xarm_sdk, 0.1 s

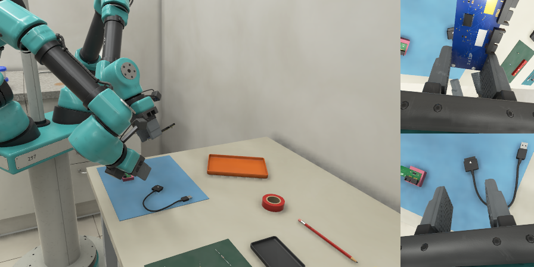R 658 -178 96, 5 71 -70, 100 -5 2, 44. L 625 -79 158, 47 8 -88, 87 -18 46, 39. Camera 1186 -780 523, -46 81 -37, 86 50 4
right.set_servo_cartesian([658.0, -178.4, 95.9, 178.2, -45.4, 88.3])
right.set_gripper_position(400)
left.set_servo_cartesian([625.1, -79.3, 157.8, 152.5, -8.7, 82.9])
left.set_gripper_position(351)

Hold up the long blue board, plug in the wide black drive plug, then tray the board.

right.set_servo_cartesian([662.8, -156.4, 83.3, 178.6, -46.4, 89.9])
left.set_servo_cartesian([616.4, -66.8, 165.5, 152.3, -11.5, 74.1])
left.set_gripper_position(263)
